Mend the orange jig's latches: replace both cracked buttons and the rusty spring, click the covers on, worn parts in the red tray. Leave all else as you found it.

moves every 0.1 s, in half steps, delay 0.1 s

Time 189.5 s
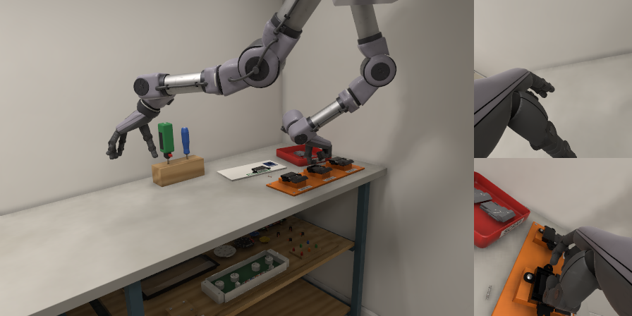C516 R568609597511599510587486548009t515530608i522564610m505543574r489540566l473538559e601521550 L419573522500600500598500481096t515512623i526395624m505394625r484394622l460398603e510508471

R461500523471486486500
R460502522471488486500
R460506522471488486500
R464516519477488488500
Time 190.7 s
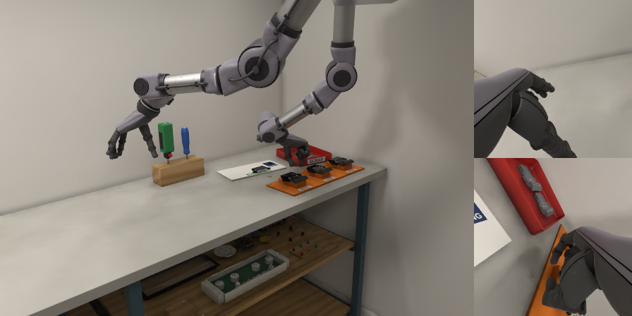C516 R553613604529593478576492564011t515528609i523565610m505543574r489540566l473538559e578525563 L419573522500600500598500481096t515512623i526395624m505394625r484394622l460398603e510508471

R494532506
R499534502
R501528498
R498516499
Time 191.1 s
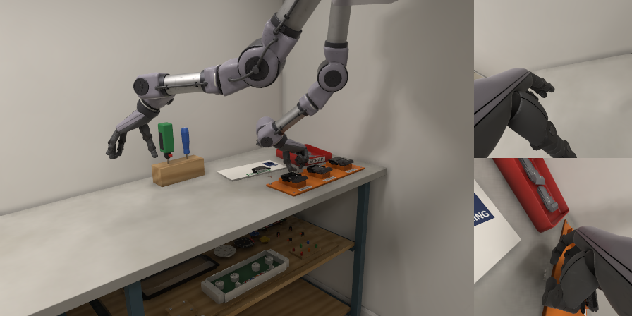C516 R553620605527593477580491560011t515528609i523565610m505543574r489540566l473538559e571525564 L419573522500600500598500481096t515512623i526395624m505394625r484394622l460398603e510508471

R500508500
R500506500
R500506500
hold
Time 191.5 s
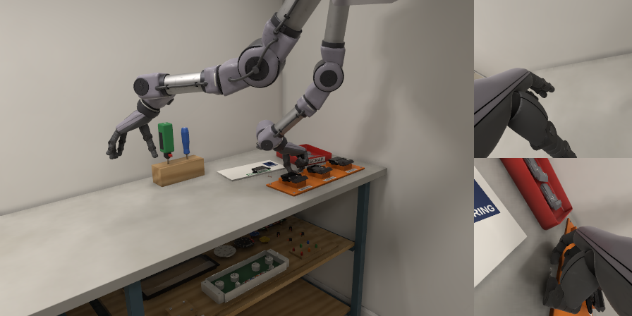C516 R552622605527594477580491560010t514528608i523565609m505543574r489540566l473538559e568524564 L419573522500600500598500481096t515512623i526395624m505394625r484394622l460398603e510508471

Rt502499501
hold
Rt502502501i500499501
Rt502505501i500496501
R501504498500502500500
Rt501503501i500496501
Rt501502501i500496501
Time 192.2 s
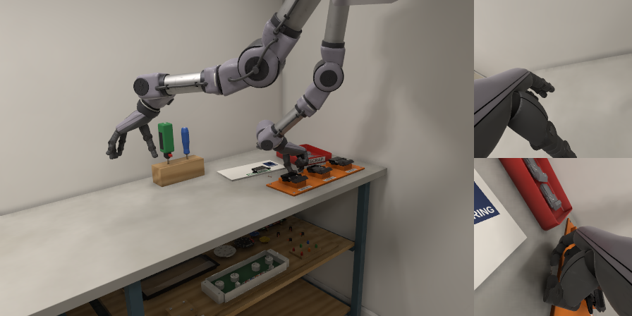C516 R552622605527594477580491559005t515532608i522561609m505543574r489540566l473538559e568524564 L419573522500600500598500481096t515512623i526395624m505394625r484394622l460398603e510508471

Rt501498500i500499500
R499506497t501500499i500498499m500500498r500500498l500500498
Rm500500497r500500497
Rt501502500i500497500m500500497l500500497
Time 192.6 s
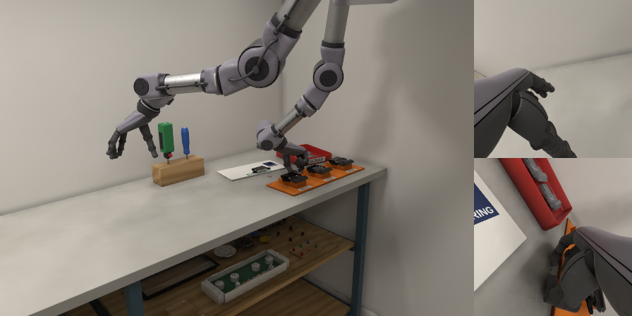C516 R553622606527594477580491559005t515531607i522560608m505544573r489540565l473538558e568524565 L419573522500600500598500481096t515512623i526395624m505394625r484394622l460398603e510508471

Rm500500497r500500497
hold
Rm500500497r500500497l500501498
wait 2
R498502496m500501498r500501499l500501499
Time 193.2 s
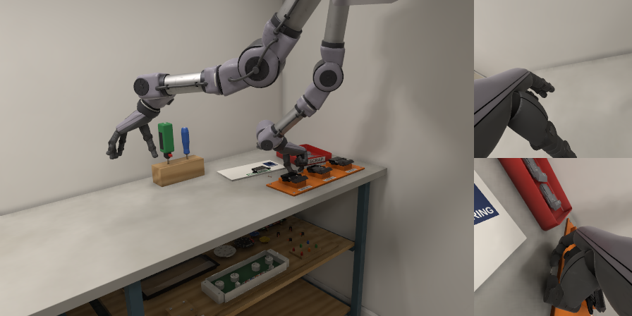C516 R553622606527594478580491559005t515531608i522560609m505544568r489540560l473538554e568524565 L419573522500600500598500481096t515512623i526395624m505394625r484394622l460398603e510508471

R498498496
R499494497
R501486498t501503499
R497470498500498500500m500499501
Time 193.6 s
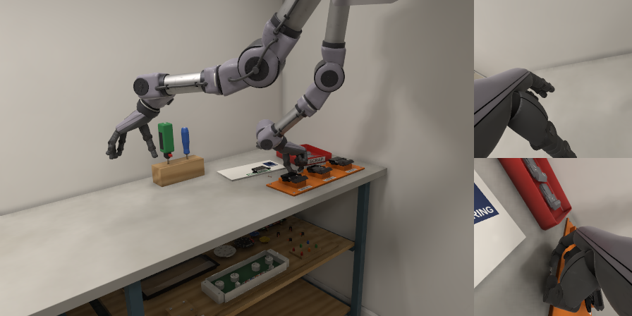C516 R552621605527594477580491559006t515531608i522560610m505545566r488541559l473539554e569524564 L419573522500600500598500481096t515512623i526395624m505394625r484394622l460398603e510508471

R487458494500492500500r500500501l500500501
R463460480500472500500t500503499
R438468467500448500500m500500501
R431484463500436500500
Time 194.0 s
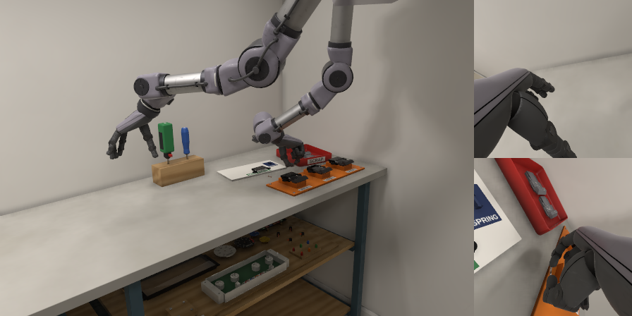C516 R547613603530594482571491570005t515531608i522560610m505544567r488541560l473539555e575525561 L419573522500600500598500481096t515512623i526395624m505394625r484394622l460398603e510508471

R435494465500430500500
R440500468500428500500t501504499i500497498
R440502468500428500500i500496498m500500499l500500499
R441502469502428501500r500500499
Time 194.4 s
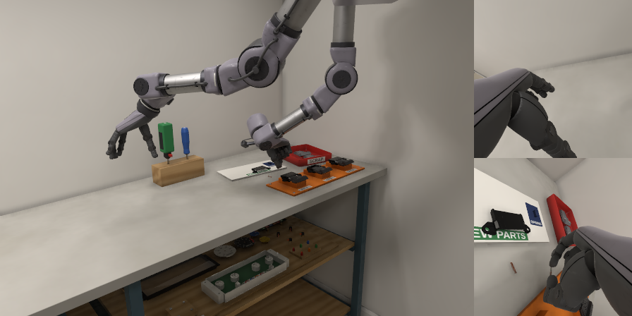C516 R533611596536593498527492596005t515531608i522560610m505544568r488541560l473539555e574526549 L419573522500600500598500481096t515512623i526395624m505394625r484394622l460398603e510508471

R444502469502430501500
R442500467502430501500
R438502467500428500500
R435516465499430502500
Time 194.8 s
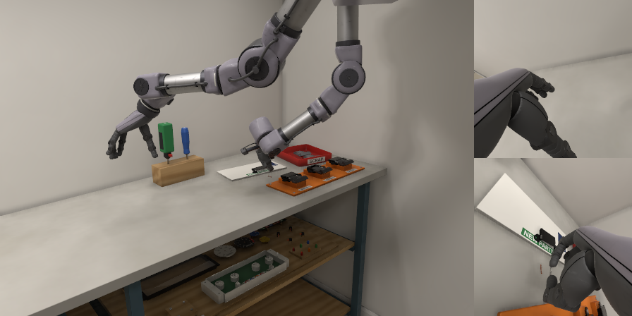C516 R520611590532593517475491596005t515531609i522560610m505544567r488541559l473539554e578525541 L419573522500600500598500481096t515512623i526395624m505394625r484394622l460398603e510508471

R438530467501436503500
R458540477499458502500
R480544490499482502500
R494534498
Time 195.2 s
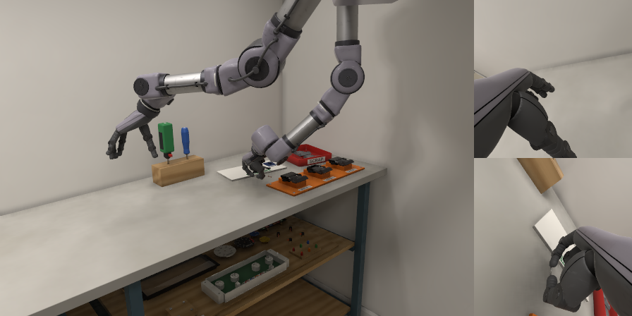C516 R509618585524593527442491581005t515531609i522560610m505544567r488541559l473539554e576525540 L419573522500600500598500481096t515512623i526395624m505394625r484394622l460398603e510508471

R498522499
R500510500t500504499i500497499
Rt500503499
Rm500500501r500500501l500500501
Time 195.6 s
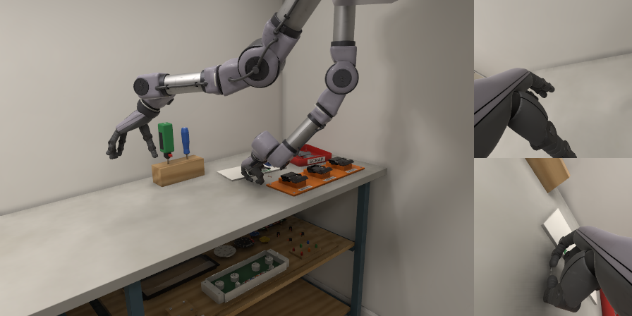C516 R509622584522593528441490580005t515531608i522560610m505544567r488541559l473539554e573525541 L419573522500600500598500481096t515512623i526395624m505394625r484394622l460398603e510508471

hold
Rt501502499i500498499
Rt500501500i500499500m500500499r500500499l500500499
Rt500499500i500501500m500500499r500500499l500500499
hold
Rt500498500i500502500
hold
